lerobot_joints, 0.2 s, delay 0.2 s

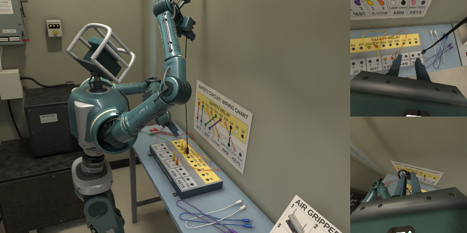R joints 138 35 -62 83 99 -96 32, 396 -121 1597, 73 42 -53, 51 -86 2, 13. L joints 91 4 -81 119 60 -100 90, 363 -86 1144, 54 -19 -82, -33 -94 0, 36. Torso joints 489. Base. Camera -130 -1184 1774, 37 83 -42, 92 -39 3
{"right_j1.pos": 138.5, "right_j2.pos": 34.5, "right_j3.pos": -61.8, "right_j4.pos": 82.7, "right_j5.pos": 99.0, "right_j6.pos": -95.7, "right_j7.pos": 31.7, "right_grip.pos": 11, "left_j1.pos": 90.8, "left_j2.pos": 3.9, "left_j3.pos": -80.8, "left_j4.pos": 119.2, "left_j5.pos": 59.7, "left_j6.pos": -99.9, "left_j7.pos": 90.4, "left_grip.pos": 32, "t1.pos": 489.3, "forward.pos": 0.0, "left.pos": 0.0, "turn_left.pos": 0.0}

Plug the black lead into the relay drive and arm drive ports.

{"right_j1.pos": 138.5, "right_j2.pos": 34.5, "right_j3.pos": -61.7, "right_j4.pos": 82.7, "right_j5.pos": 99.0, "right_j6.pos": -95.7, "right_j7.pos": 31.7, "right_grip.pos": 0, "left_j1.pos": 90.8, "left_j2.pos": 3.9, "left_j3.pos": -80.8, "left_j4.pos": 119.2, "left_j5.pos": 59.7, "left_j6.pos": -99.9, "left_j7.pos": 90.4, "left_grip.pos": 32, "t1.pos": 489.3, "forward.pos": -0.1, "left.pos": -0.1, "turn_left.pos": 0.0}
